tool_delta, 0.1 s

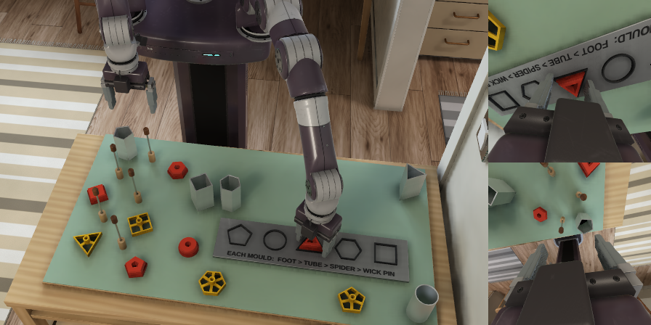R -277 951 1003, 0 100 0, -99 0 14, 94. L 164 1125 712, 0 100 0, -79 0 62, 62. Base. Camera 2018, 0 76 65, 100 0 0

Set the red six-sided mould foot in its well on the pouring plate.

R500500500500500500500 L500499493 B500500500
